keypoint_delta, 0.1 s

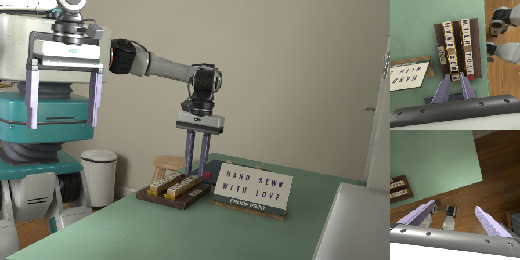R -261 191 1004, 0 100 0, -73 0 -68, 128. L 39 356 1338, 0 100 0, -93 0 37, 30. Base. Camera 418, 2 17 98, 99 -11 0

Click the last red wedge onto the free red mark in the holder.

R500500500 L506483516 B500500500
